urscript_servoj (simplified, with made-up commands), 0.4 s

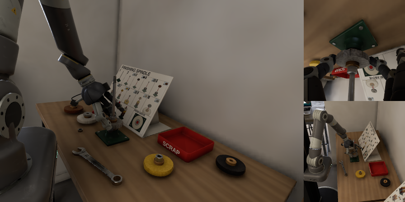R joints -75 21 -7 124 -59 54 22, 353 345 71, 50 -21 -84, 39 92 0, 78, tips 0 -56 176, 30 109 169, 0 45 177, -30 110 169. Torso joints 629. Camera 199 -324 374, 42 86 -28, 91 -41 11
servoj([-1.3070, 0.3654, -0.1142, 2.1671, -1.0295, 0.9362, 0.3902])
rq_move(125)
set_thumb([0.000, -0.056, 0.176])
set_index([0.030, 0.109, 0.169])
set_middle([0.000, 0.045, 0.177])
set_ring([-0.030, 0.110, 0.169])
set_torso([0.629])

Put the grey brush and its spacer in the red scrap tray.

servoj([-1.3026, 0.3157, -0.1079, 2.1582, -1.0175, 0.9900, 0.3259])
rq_move(150)
set_thumb([0.000, -0.042, 0.175])
set_index([0.030, 0.099, 0.175])
set_middle([0.000, 0.025, 0.173])
set_ring([-0.030, 0.099, 0.175])
